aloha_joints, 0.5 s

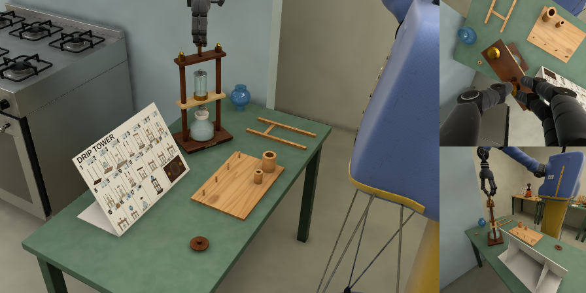R joints 124 33 -129 90 -71 28 31, 854 -280 455, 0 1 -100, -36 93 1, 7, tips 0 -11 176, 15 23 178, -15 14 176. Torso joints 748. Base. Camera 12 1191 1136, 38 -73 -57, -89 -46 0
[2.166, 0.570, -2.243, 1.572, -1.235, 0.490, 0.548, 0.04, 0.000, -0.011, 0.176, 0.015, 0.023, 0.178, -0.015, 0.014, 0.176, 0.748, 0.000, 0.000, 0.000]

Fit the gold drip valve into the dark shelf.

[2.152, 0.575, -2.241, 1.579, -1.226, 0.475, 0.554, 0.00, 0.000, -0.003, 0.173, 0.015, 0.023, 0.178, -0.015, 0.006, 0.173, 0.748, 0.000, 0.000, 0.000]
